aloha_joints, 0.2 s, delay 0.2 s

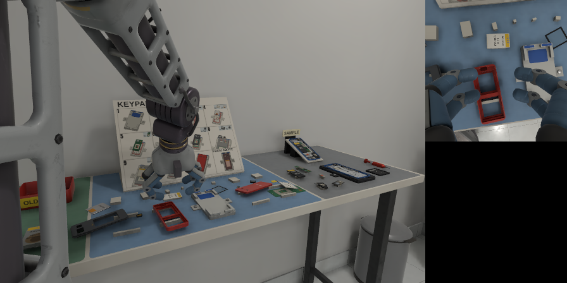R joints -13 0 123 18 34 48, 778 149 61, 37 26 -89, 65 -76 4, 50, tips 18 -33 132, 18 33 132, -18 33 132, -18 -33 132. Torso joints 198. Base. Camera 279 -164 323, 90 37 -23, 38 -92 0
[-0.222, -0.008, 2.144, 0.319, 0.594, 0.846, 0.39, 0.018, -0.033, 0.132, 0.018, 0.033, 0.132, -0.018, 0.033, 0.132, -0.018, -0.033, 0.132, 0.198, 0.000, 0.000, 0.000]

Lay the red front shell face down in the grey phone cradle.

[-0.187, -0.031, 2.199, 0.556, 0.630, 0.490, 0.39, 0.018, -0.033, 0.132, 0.018, 0.033, 0.132, -0.018, 0.033, 0.132, -0.018, -0.033, 0.132, 0.198, 0.000, 0.000, 0.000]
